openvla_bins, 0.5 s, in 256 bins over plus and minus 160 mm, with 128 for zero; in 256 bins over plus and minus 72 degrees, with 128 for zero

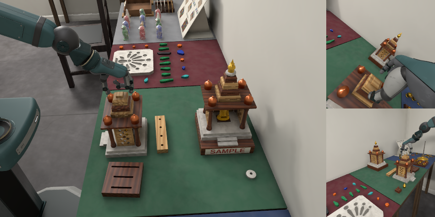R -145 -60 878, 4 69 73, 100 -5 -1, 40, tips 15 9 124, 15 84 126, 6 44 74. Base. Camera 766, -4 -75 -66

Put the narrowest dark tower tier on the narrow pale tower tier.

128 122 123 128 128 128 108 128 128 128 128 130 128 128 128 130 128 128 128
